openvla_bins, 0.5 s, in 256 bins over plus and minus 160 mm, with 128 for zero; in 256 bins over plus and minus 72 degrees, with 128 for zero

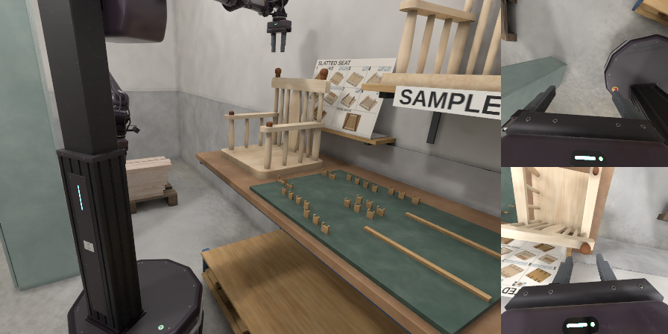R 131 -558 1332, -2 94 33, -71 -24 66, 44. L -612 -28 1279, -24 89 40, 71 44 -55, 110. Base. Camera 1162, 3 -95 -32

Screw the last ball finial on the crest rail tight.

done
